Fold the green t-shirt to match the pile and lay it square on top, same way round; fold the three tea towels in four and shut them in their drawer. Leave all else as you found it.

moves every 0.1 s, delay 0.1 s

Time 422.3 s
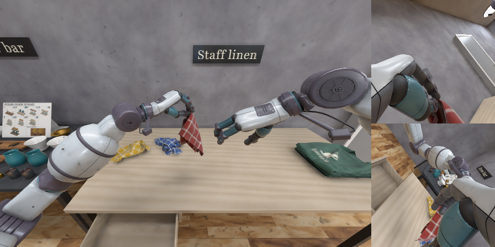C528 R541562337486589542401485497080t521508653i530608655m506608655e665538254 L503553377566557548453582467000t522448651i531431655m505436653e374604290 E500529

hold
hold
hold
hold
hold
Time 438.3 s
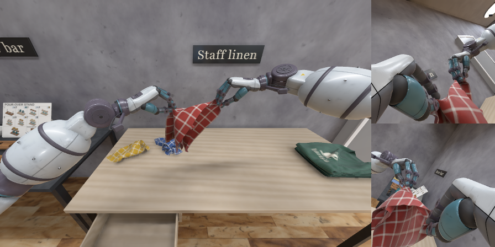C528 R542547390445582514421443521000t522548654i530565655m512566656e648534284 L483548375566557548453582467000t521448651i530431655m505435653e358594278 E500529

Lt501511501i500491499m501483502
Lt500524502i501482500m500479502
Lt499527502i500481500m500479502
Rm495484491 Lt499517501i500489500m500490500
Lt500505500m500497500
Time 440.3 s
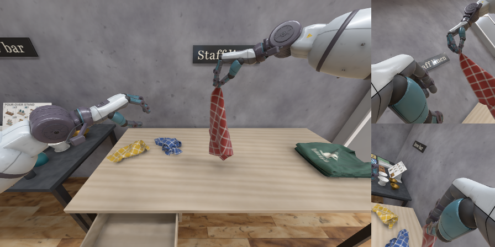C528 R535523395467591524428459556000t521550654i530564655m504561653e642503281 L452556366549566557458575449041t521473653i530411654m506412654e338582249 E500529

R495486502498509497500 L485517506493490503500
R497491501499506498500 L489514505490493498500
R498495501 L492513505488495494500
R498496501500502499500 L493512505488497492500
R498496502500502499500 L493512506488498492500
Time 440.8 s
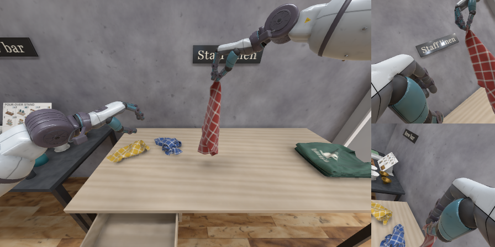C528 R533518395472593525432463563000t521550654i530564655m504561653e638494279 L446564368547574549468565431041t521473653i530411654m506412654e338584247 E500529

R498496501500502499500 L493512505488497492500
R498497500 L493512505488497491500
R498496500500502500500e495487496 L494512505487497491500
R499497500499502500500e493483494 L495511506487497492500
R498496500499502500500e492482494 L495510505488498492500
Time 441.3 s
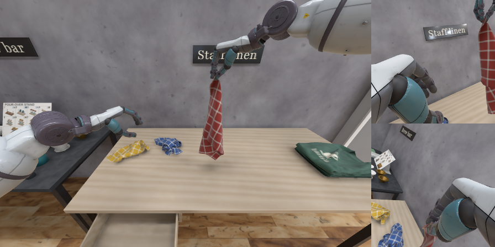C528 R532516396474593526434463566000t521550653i530564655m504561653e636489278 L443571371557575534482551416041t521473653i530411654m506412654e339586248 E500529

R499499500500502499500e493484494 L495511506488498492500
R498496500500502499500e493483493 L496509507488497492500
R499498499499502499500e492484494 L497510507488497492500
R499499500500502500500e493486494 L498510507488497491500
R499498500500502500500e493487494 L498509507488497491500
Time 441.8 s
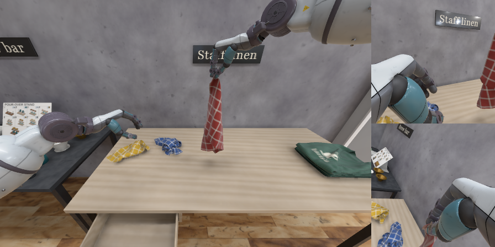C528 R532515396475593526436464568000t521550653i530564655m504561653e632481275 L441576373568571519493533406041t521473653i530411654m506412654e340588250 E500529

R499498500500502499500e492486495 L499507508488497492500
R499498499500502499500e492486495 L500507509488497492500
R499499499500502500500e493487494 L501506509488498492500
R500501499499502500500e493488495 L501507509488498492500
R500500499499502500500e493489496 L502504509489497493500
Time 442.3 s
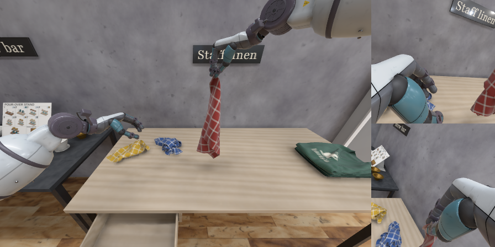C528 R532515395477594526439465571000t521550653i530564655m504561653e628474272 L442579378578562507500511401041t521473653i530411654m506412654e344592256 E500529

R499498500e494490496 L502503508491498494500
R500500500500501499500 L501503505494498496500
L501501503496499497500
R500500499
L500500501
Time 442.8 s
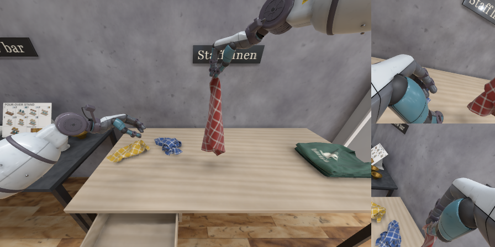C528 R532515395478594526439466572000t521550653i530564655m504561653e626471271 L443580380582557502503500400041t521473653i530411654m506412654e346593259 E500529

R500500500
hold
hold
hold
hold
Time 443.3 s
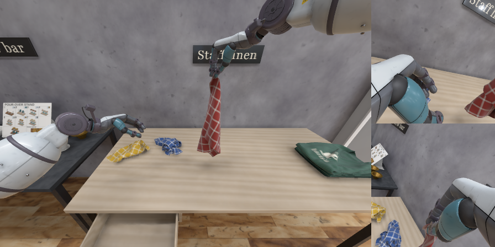C528 R532515395478594526439466572000t521550653i530564655m504561653e626471271 L443580380582557503503500400041t521473653i530411654m506412654e346593259 E500529

hold
hold
hold
hold
hold
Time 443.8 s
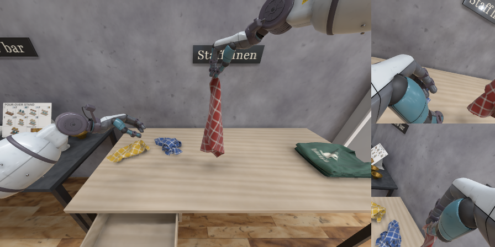C528 R532515395478594526439466572000t521550653i530564655m504561653e626471271 L443580380582557503503500400041t521473653i530411654m506412654e346593259 E500529

hold
hold
hold
hold
hold
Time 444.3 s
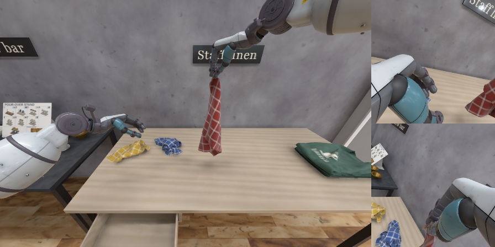C528 R532515395478594526439466572000t521550653i530564655m504561653e626471271 L443580380582557503503500400041t521473653i530411654m506412654e346593259 E500529

hold
hold
hold
hold
hold
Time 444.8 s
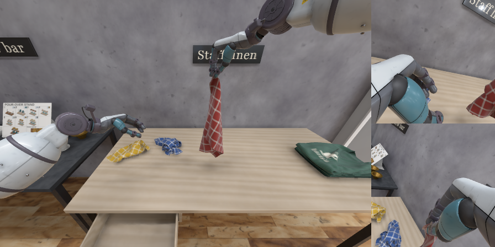C528 R532515395478594526439466572000t521550653i530564655m504561653e626471271 L443580380582557503503500400041t521473653i530411654m506412654e346593259 E500529

hold
hold
hold
hold
hold
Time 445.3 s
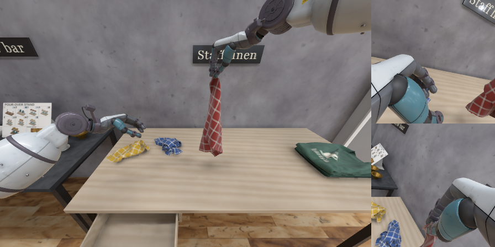C528 R532515395478594526439466572000t521550653i530564655m504561653e626471271 L443580380582557503503500400041t521473653i530411654m506412654e346593259 E500529

hold
hold
hold
hold
hold
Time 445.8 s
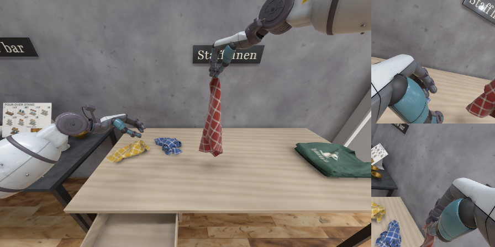C528 R532515395478594526439466572000t521550653i530564655m504561653e626471271 L443580380582557503503500400041t521473653i530411654m506412654e346593259 E500529

hold
hold
hold
hold
hold
hold
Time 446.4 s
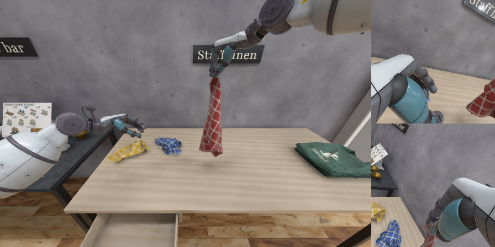C528 R532515395478594526439466572000t521550653i530564655m504561653e626471271 L443580380582557503503500400041t521473653i530411654m506412654e346593259 E500529

hold
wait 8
R499500499500498500500
R499500498499495500500
R499500498499492499500e511523513
R499500498499489499500
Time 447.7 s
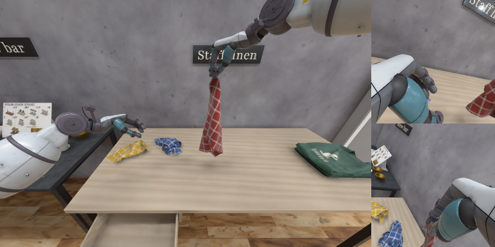C528 R531515394477594524434467567000t521550653i530564655m504561653e629476274 L443580380582557503503500400041t521473653i530411654m506412654e346593259 E500529

R500500498499487499500
R498499496499486499500
R497499495499486499500
R496500496499486499500
R496500496499486499500
